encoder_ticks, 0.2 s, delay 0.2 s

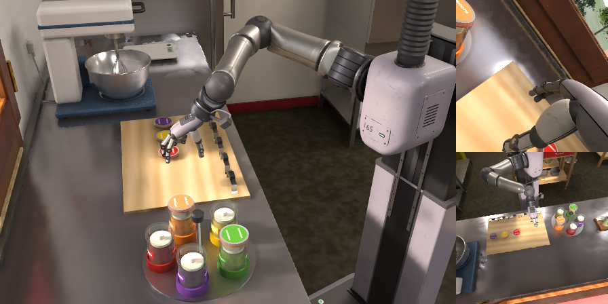R joints 118 68 59 113 -118 -67 72, 520 -255 971, 0 1 -100, 94 -34 0, 73, tips 12 -3 105, 20 82 106, 6 82 105, -8 34 55. Torso joints 768. Base. Camera 964 689 1658, -44 -72 -55, -85 52 0
3387,2818,2721,3339,707,1291,2873,73,12,-3,105,20,82,106,6,82,105,-8,34,55,768,0,0,2048

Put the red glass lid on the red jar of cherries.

3392,2990,2685,3272,709,1386,2659,73,12,-3,105,20,82,106,5,82,105,-8,34,55,768,0,0,2048
